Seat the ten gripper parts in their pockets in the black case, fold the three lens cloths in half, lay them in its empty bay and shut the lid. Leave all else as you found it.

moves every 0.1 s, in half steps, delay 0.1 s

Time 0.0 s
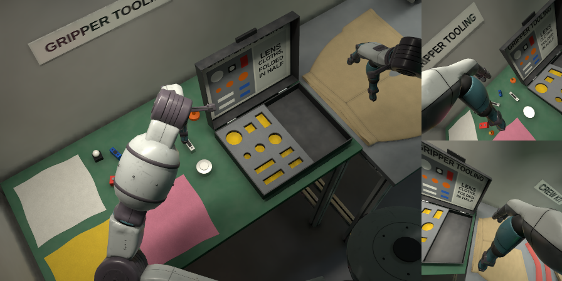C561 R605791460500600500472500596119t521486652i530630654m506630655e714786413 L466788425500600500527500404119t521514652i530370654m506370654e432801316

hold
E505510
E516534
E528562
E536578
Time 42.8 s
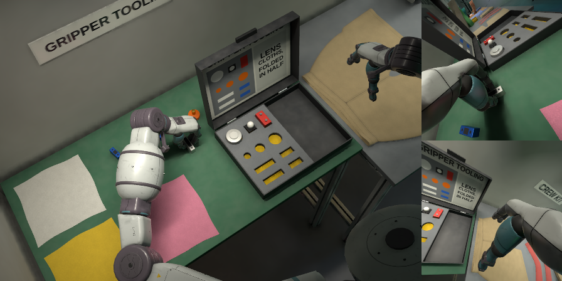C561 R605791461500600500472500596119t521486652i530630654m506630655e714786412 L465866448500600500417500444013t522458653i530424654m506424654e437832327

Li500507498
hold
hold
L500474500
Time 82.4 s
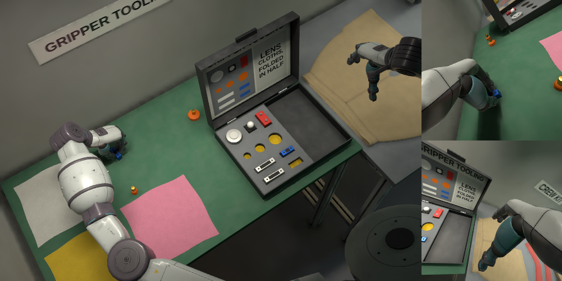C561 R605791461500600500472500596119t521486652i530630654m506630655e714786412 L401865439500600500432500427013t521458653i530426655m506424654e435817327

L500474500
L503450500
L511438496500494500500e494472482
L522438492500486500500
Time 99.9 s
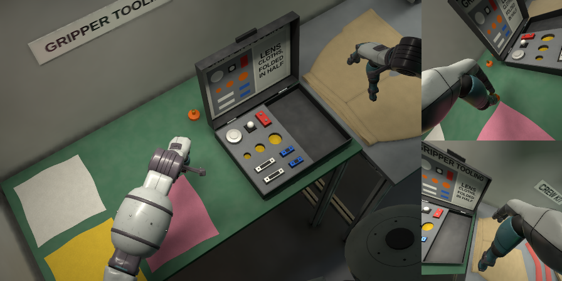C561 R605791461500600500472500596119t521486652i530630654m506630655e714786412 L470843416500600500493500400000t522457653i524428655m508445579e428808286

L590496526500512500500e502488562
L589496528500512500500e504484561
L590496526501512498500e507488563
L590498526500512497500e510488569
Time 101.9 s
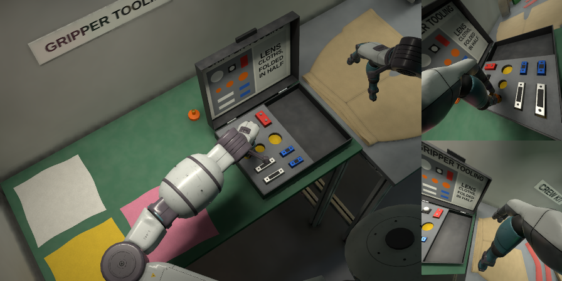C561 R605791461500600500472500596119t521486652i530630654m506630655e714786413 L519851432500600503471503404000t522457653i524428655m508445579e433807320

L502512501
L502512501
L500512500
L500512500
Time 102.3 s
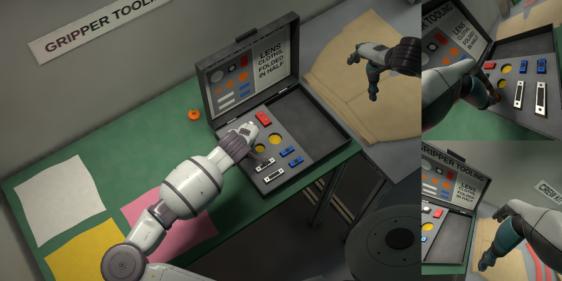C561 R605791461500600500472500596119t521486652i530630654m506630655e714786412 L519854433500600503471503404000t522457653i524428655m508445579e433808320

L500512500
L501508498
hold
L500500500
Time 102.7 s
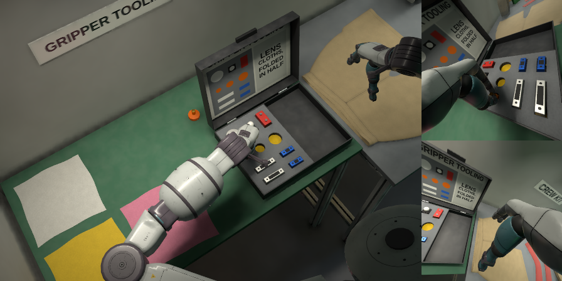C561 R605791461500600500472500596119t521486652i530630654m506630655e714786413 L519856432500600503471503404000t522457653i524428655m508445579e433809320

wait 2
Lt501496499i501504499
Lt500501500i500499500
hold
Lt500501500
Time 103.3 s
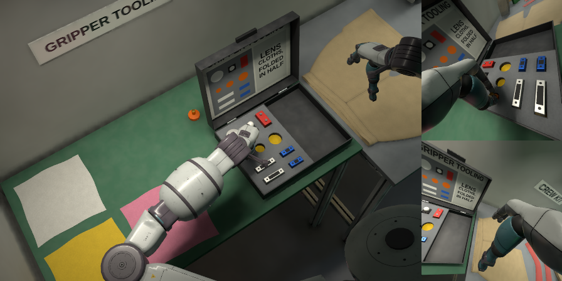C561 R605791461500600500472500596119t521486652i530630654m506630655e714786413 L519856432500600503471503404003t521458653i524426656m508445579e433809320

Lt500501500i500499500
Lt500501500
Lt500505500i499494500m500500502
Lt500507500i499492500m500501506
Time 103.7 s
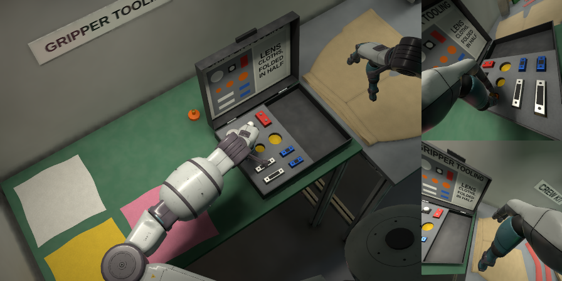C561 R605791461500600500472500596119t521486652i530630654m506630655e714786413 L519856432500600503471503404005t521460653i524425656m508445579e433809320

Lt500505500m500501505
Lm500501509
Lm500499505
Li500500499m500499505
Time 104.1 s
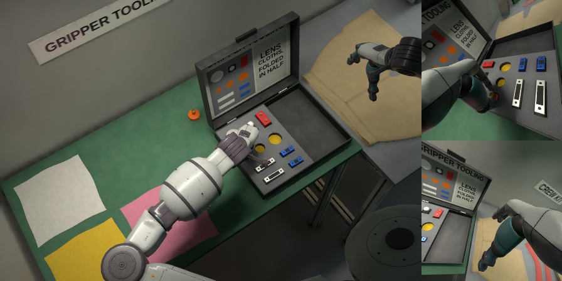C561 R605791461500600500472500596119t521486652i530630654m506630655e714786413 L519856432500600503471503404013t521465653i523418656m509445588e433809320

Li500501499m500500503
Lm500501504
Lm500500502
Lm500500502
hold
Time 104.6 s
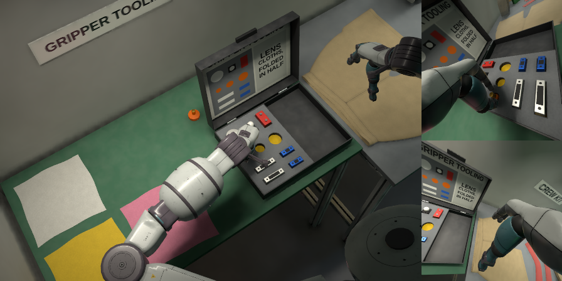C561 R605791461500600500472500596119t521486652i530630654m506630655e714786413 L519856432500600503471503404013t521465653i523419655m509446593e433809320

hold
L500474500t500501500i499499500e502484501
L497448500e500472497
L487444497500504500500e499478492
L469462490497510500500e494490476
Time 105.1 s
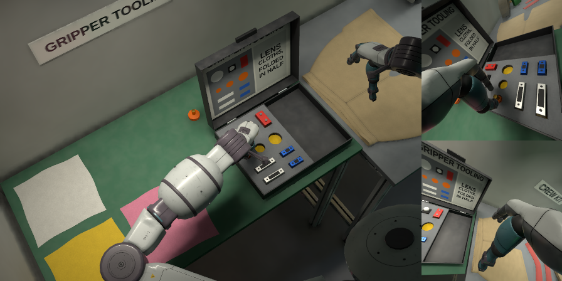C561 R605791461500600500472500596119t521486652i530630654m506630655e714786413 L518848432500600503470503405014t521466654i523418655m509446593e433805320

L433476483496514499500e486500449
L404484477496514499500e481508429
L394494474497516500500e484512429
L397496479497518500500e488510437
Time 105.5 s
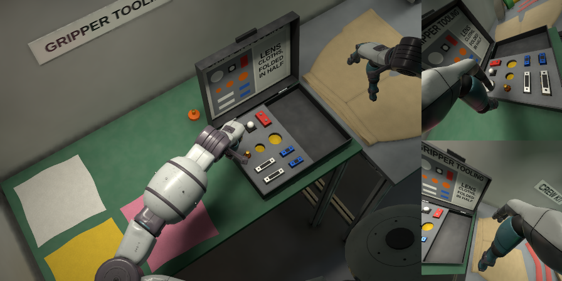C561 R605791460500600500472500596119t521486652i530630654m506630655e714786413 L498844427500600501459501409014t521466654i523418655m509446593e430806307

L400498494497518500500e492510457
L401502508497518500500e495510475
L400506523497518500500e500508500
L401504534500518500500e501504511
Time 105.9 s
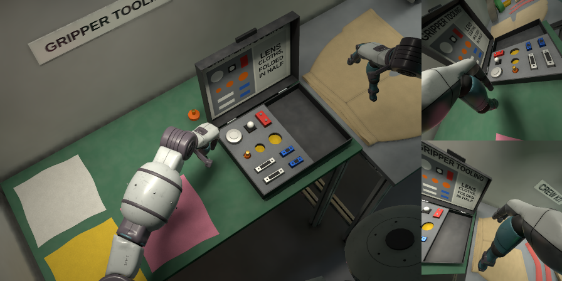C561 R605791460500600500472500596119t521486652i530630654m506630655e714786412 L480844428500600500448500414014t521466654i523418655m509446593e429808301

L413504544500520500500e506500534
L425506552499518502500
L442502566502516501500
L454512573500514503500
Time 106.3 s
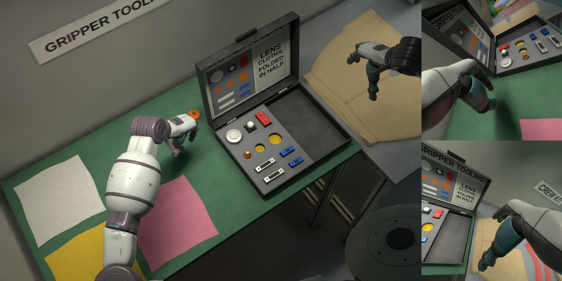C561 R605791460500600500472500596119t521486652i530630654m506630655e715785412 L464845439501600500437501422014t521466654i523418655m509446593e431809311

L459510586500514503500e523500590
L461510593499514502500e531498600
L465510591500514503500e537502599
L476510584500512503500e541502594
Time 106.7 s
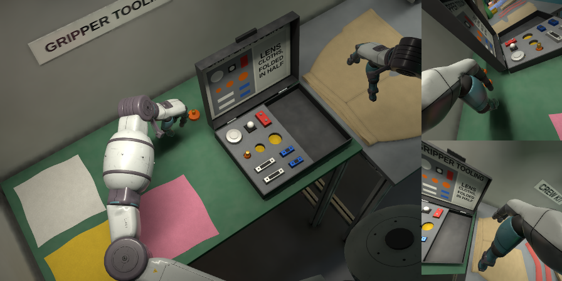C561 R605791461500600500472500596119t521486652i530630654m506630655e714786413 L455848457501600500429500429014t521466654i523418655m509446593e437809331

L502512578e540498583
L532512574e537496573
L560512569
L573514562
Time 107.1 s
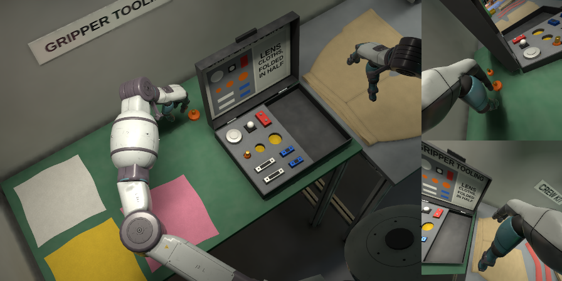C561 R605791461500600500472500596119t521486652i530630654m506630655e714786413 L462851474500600499427500431014t521466654i523418655m509446593e445809347

L563518546502500501500
L542514528
L521508512
hold
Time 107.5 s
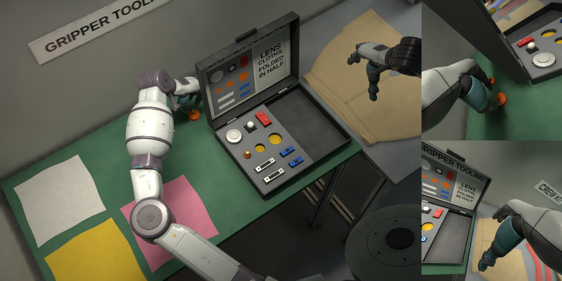C561 R605791461500600500472500596119t521486652i530630654m506630655e714786413 L470853480500600500427500431014t521466654i523418655m509446593e449811354

hold
hold
hold
L499510502
L499522502e500504500
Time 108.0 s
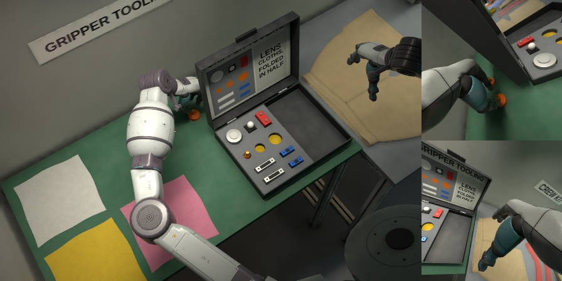C561 R605791461500600500472500596119t521486652i530630654m506630655e714786413 L470854480500600500427500431014t521466654i523418655m509446593e449811353

L499532502e500510500
L499534502e498510496
L500532500
L500522500
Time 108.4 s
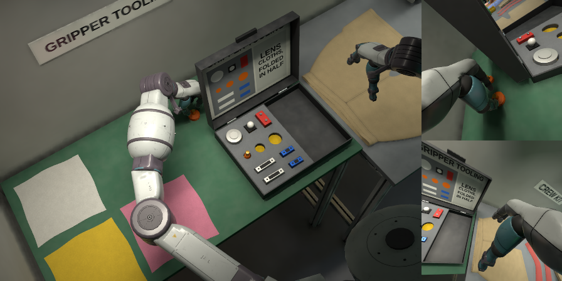C561 R605791460500600500472500596119t521486652i530630654m506630655e714786413 L470860480500600500427500431014t521466654i523418655m509446593e449813353

hold
hold
L500500500
hold
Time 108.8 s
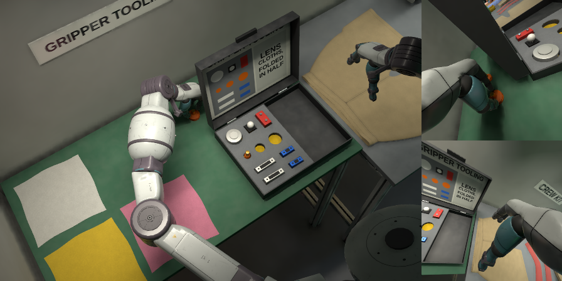C561 R605791460500600500472500596119t521486652i530630654m506630655e714786413 L470862480500600500427500431014t521466654i523418655m509446593e449814353

Lt500497500i500501500
Lt500494500i500505500
Lt500494500
Lt500494500i500505500
Lt500495500i500505500
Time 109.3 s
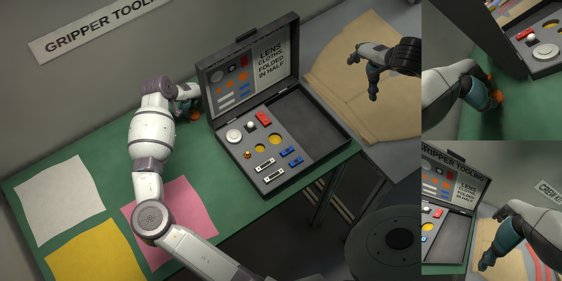C561 R605791461500600500472500596119t521486652i530630654m506630655e714786413 L470862480500600500427500431006t521461654i523422655m509446593e449814353

Lt500495500i501505500
Lt500495500i501505500
Lt500499500i500501500
Lt500495498i500504498m500500499
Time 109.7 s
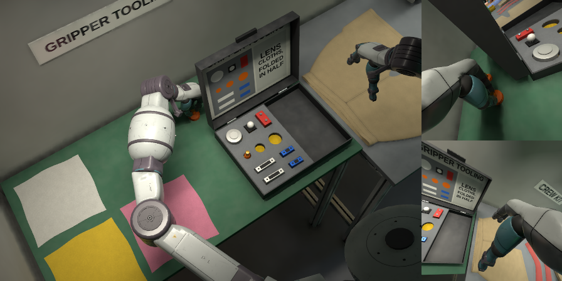C561 R605791460500600500472500596119t521486652i530630654m506630655e714786413 L470862480500600500427500431001t521457654i524426655m509446593e449814353

Lt501492497i501508497m500500496
Lt501490497i502510497
Lm500500496
Lm500500496
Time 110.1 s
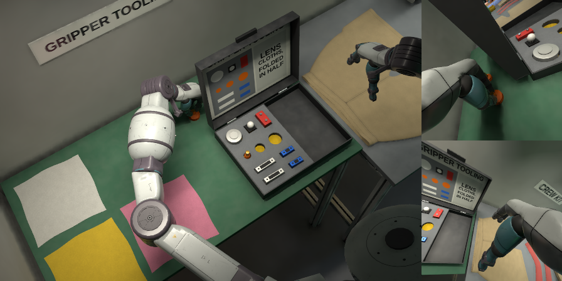C561 R605791461500600500472500596119t521486652i530630654m506630655e714786413 L470862480500600500427500431000t521456653i524427655m509446589e449814353

Lm500500496
Lm500500496
L500496500
L498480499m500500496
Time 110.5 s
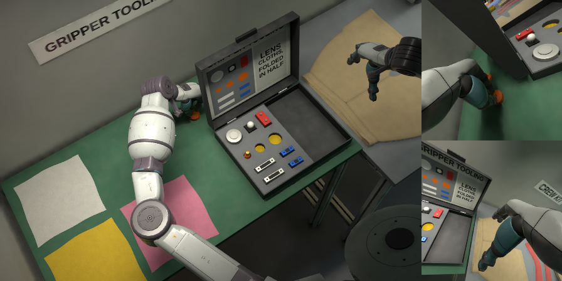C561 R605791461500600500472500596119t521486652i530630654m506630655e714786413 L470862480500600500427500431000t521456653i525427655m509446584e449814353

L494462495
L470456477t502491497m500500496
L444462455
L432470438500498500500m500499498e465488442
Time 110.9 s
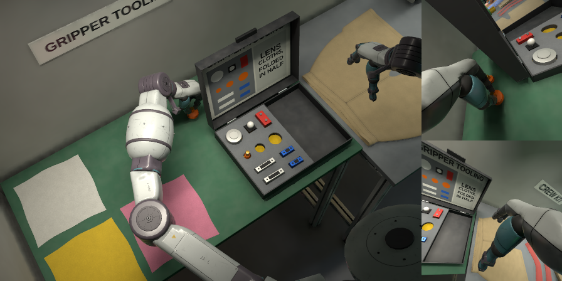C561 R606791461500600500472500596119t521486652i530630654m506630655e714786413 L466855477500600500427500431000t521456653i525427655m509446580e446812349

L440474428e461484431
L455474417500496500500
L472478409498492499500
L491476409498490499500
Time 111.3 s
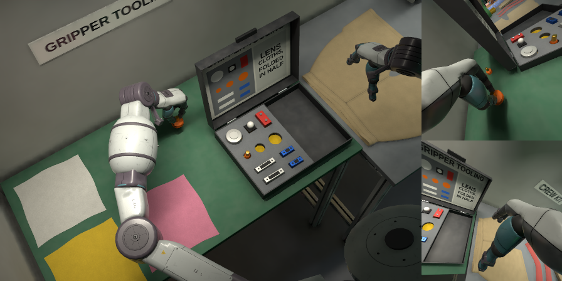C561 R605791461500600500472500596119t521486652i530630654m506630655e714786413 L454849459499600501430500429000t521456653i525427655m509445579e437810332

L507480411498490499500
L530480418498490499500e474492413
L550482425498490499500e479488422
L574482431498490499500e484490432
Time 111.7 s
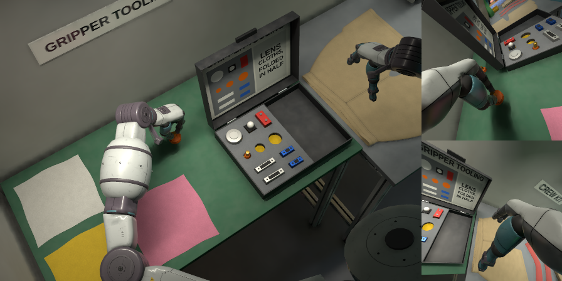C561 R605791461500600500472500596119t521486652i530630654m506630655e714785412 L458845443499600501435500424000t521456653i525427655m509445579e431808313

L584488437498490499500e488496443
L592482452500490497500
L592488462498490499500
L588490483498492499500
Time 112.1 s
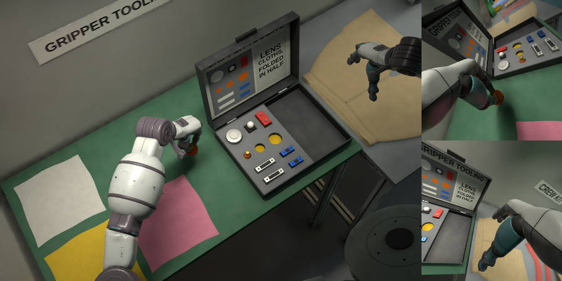C561 R605791460500600500472500596119t521486652i530630654m506630655e714786413 L475842431499600501441500419000t521456653i525427655m509445579e430807304

L583496497498492499500
L584498508498492499500e505488528
L588498514501494498500e509484539
L592496518501494498500
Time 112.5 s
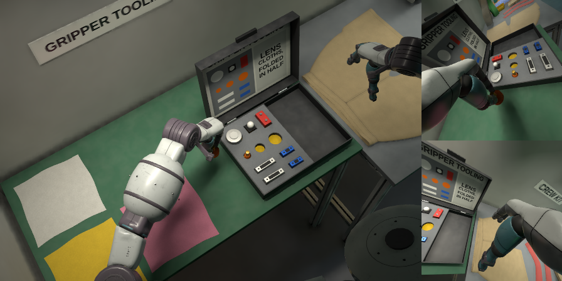C561 R605791461500600500472500596119t521486652i530630654m506630655e714786412 L495840431499600500446500416000t521456653i525427655m509445579e431805310

L597498519500494500500
L597496522500494500500
L597498522500494500500e521482565
L596500523501494498500e524478565
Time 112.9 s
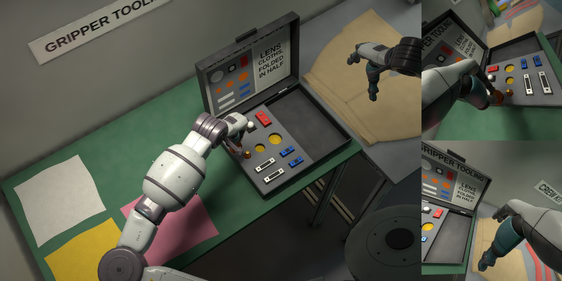C561 R605791461500600500472500596119t521486652i530630654m506630655e714786412 L516840436499600499450499413000t521456653i525427655m509445579e434803323

L595500527501494498500
L592506536500494500500
L589510546
L575520548503496500500e539498575
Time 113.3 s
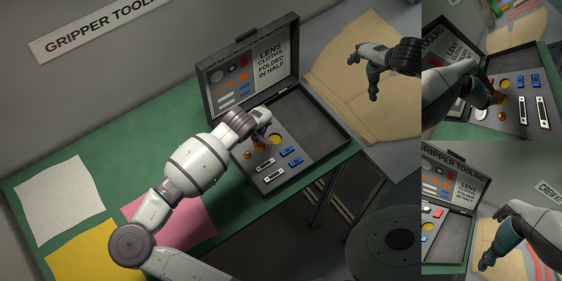C561 R605791460500600500472500596119t521486652i530630654m506630655e714786413 L535841443500600499454499411000t521456653i525427655m509445579e442800340

L559528542503496500500e533502560
L535536527e520506535
L516540516
L503528505
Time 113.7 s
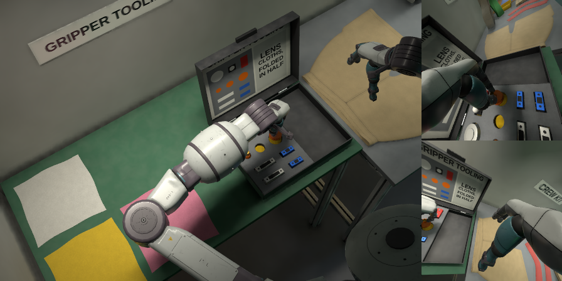C561 R605791461500600500472500596119t521486652i530630654m506630655e714786412 L544848449500600500455499411000t521456653i525427655m509445579e447801349

hold
Lt503491498i501509497
hold
hold
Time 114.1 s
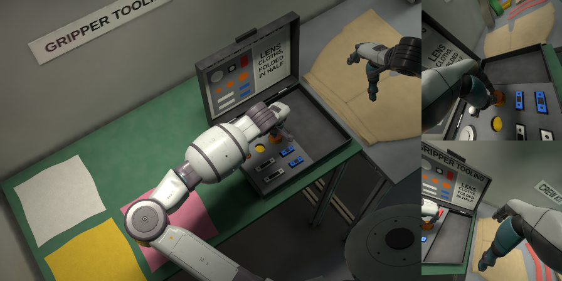C561 R605791460500600500472500596119t521486652i530630654m506630655e714786412 L544850449500600500455500411000t522456653i524427655m509445579e447802349

hold
L497502500
L498504499501500498500
L498508496504500498500
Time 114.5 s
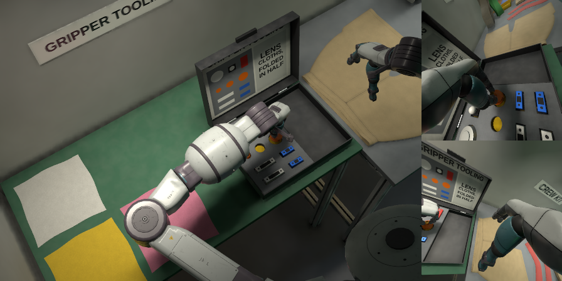C561 R605791461500600500472500596119t521486652i530630654m506630655e714786412 L544850449500600501455501411000t522456653i524427655m509445579e446802348

L500510494
L500512497
L500512500
L500512500
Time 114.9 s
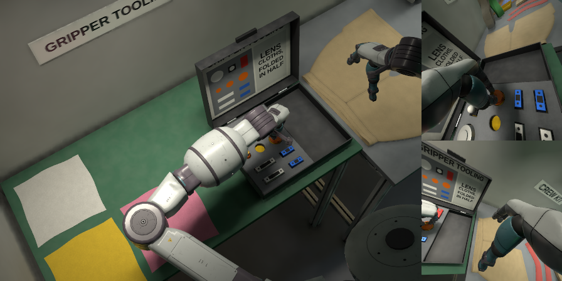C561 R605791460500600500472500596119t521486652i530630654m506630655e714786412 L544852449501600502455502411000t522456653i524427655m509445579e446804347

L500512500
L500512500
L500512500
L500510500
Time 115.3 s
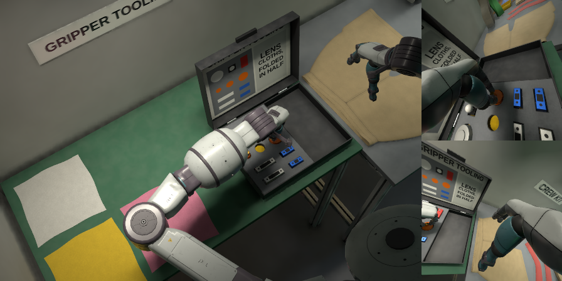C561 R605791461500600500472500596119t521486652i530630654m506630655e714786412 L544855449501600502455502411000t522456653i524427655m509445579e445805347

L500506500
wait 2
Lt501494498i501506498
Lt500498500i500502500
Lt500501500i500499500
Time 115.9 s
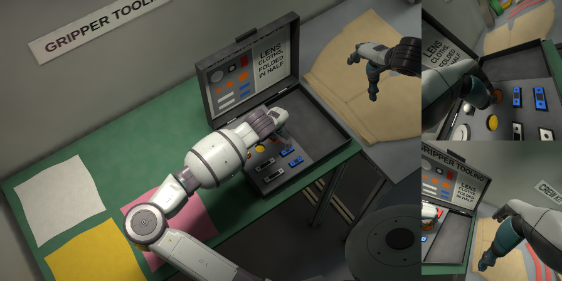C561 R605791461500600500472500596119t521486652i530630654m506630655e714786412 L544856449501600502455502411000t522456653i524427655m509445579e445806347

hold
Lt500501500
Li500499500
Lt500503500i499497500
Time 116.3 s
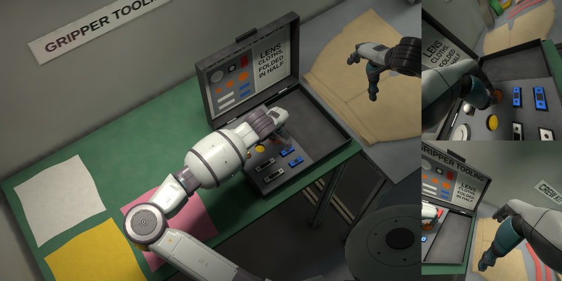C561 R605791461500600500472500596119t521486652i530630654m506630655e714786412 L544856449501600502455502411003t522458654i524425655m509445579e445806347

Lt500508500i499492500m500502504
Li499494500m500503505
Lt500505500m500501508
hold
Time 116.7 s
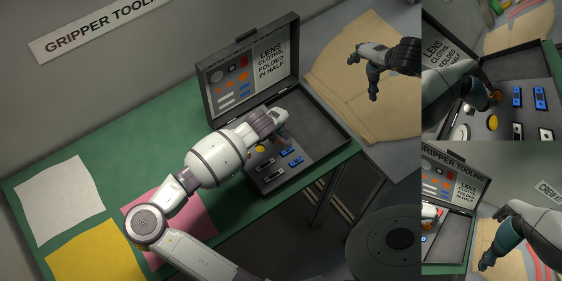C561 R605791461500600500472500596119t521486652i530630654m506630655e714786412 L544856449501600502455502411012t522466654i523418655m509447584e445806347

Lm500500504
Lm500500503
Lm500500503
Lm500500503
Lm500500503
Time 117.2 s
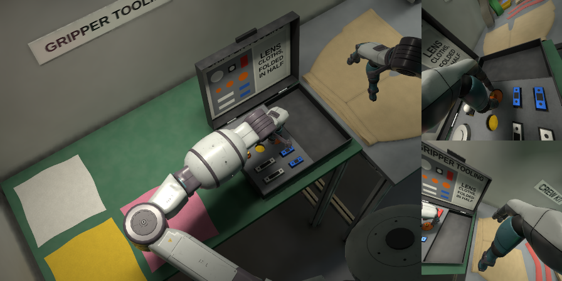C561 R605791461500600500472500596119t521486652i530630654m506630655e714786412 L544856449501600502455502411013t522466654i523418655m509447591e445806347

Lm500499502
L500494500m500499502
L500472500
L498450499e503470500
L494446495
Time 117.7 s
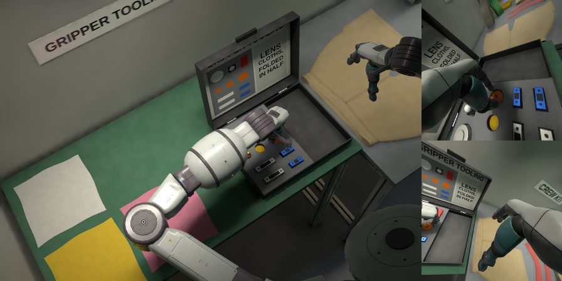C561 R605791461500600500472500596119t521486652i530630654m506630655e714786412 L544852449501600502455502411013t522466654i523418655m509446593e445803347

L482458487499502502500
L456474471497506500500
L430484456497506500500
L407490445497506500500e455506410
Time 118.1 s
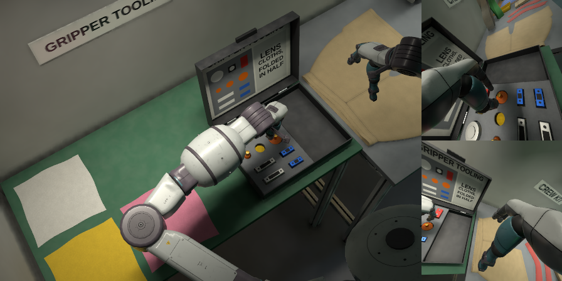C561 R606791461500600500472500596119t521486652i530630654m506630655e714786413 L535844443500600501452501412013t522466654i523418655m509446593e441802339

L399492446497506500500e456508403
L401496456497508500500e464512412
L408502469497508500500e474512428
L407502479497508500500
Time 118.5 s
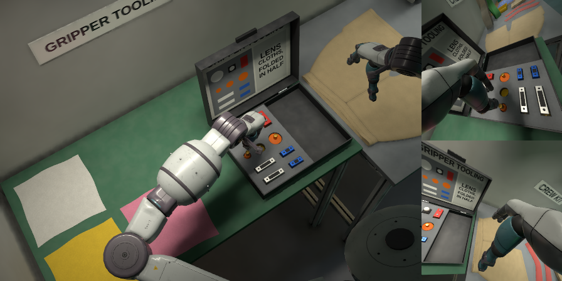C561 R605791460500600500472500596119t521486652i530630654m506630655e714786412 L517843435500600501448501414013t522466654i523418655m509446593e434804321

L405502485498508499500
L402502488498510499500
L403500494500510500500
L406504499499510502500e493506471
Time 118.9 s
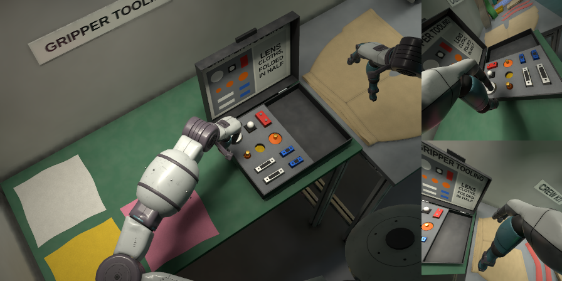C561 R605791460500600500472500596119t521486652i530630654m506630655e714786412 L498843432500600500443501418013t522466654i523418655m509446593e431807310

L411504503499508502500e495502478
L417502508500510500500e498502487
L419502513501510498500
L415504523503512497500
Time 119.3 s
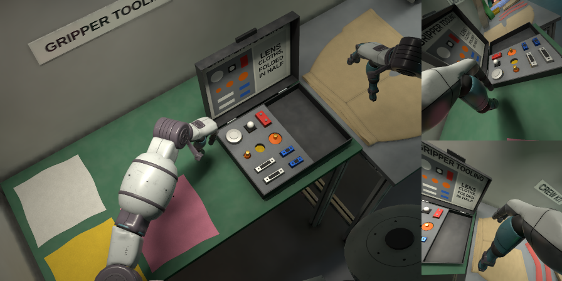C561 R605791461500600500472500596119t521486652i530630654m506630655e714786412 L477844433501600501436501423013t522466654i523418655m509446593e430808307

L415506536503514497500
L413508550504516498500
L420510561505516497500e513504556
L429510566505516497500
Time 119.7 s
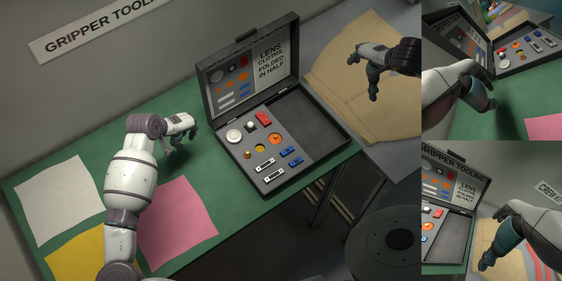C561 R605791461500600500472500596119t521486652i530630654m506630655e714786412 L459845443504600504428506430013t522466654i523418655m509446593e432810315

L442510572505516497500
L464512577504514498500
L486512582503512497500e537504596
L508512590503512497500e546500601
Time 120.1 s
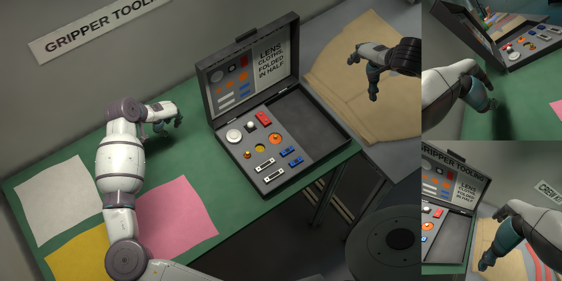C561 R605791460500600500472500596119t521486652i530630654m506630655e714786412 L451847456508599506422510438013t522466654i523418655m509446593e438812333

L524512593505512497500e551502603
L537510589505512497500
L545510580504510498500
L555510568503506500500
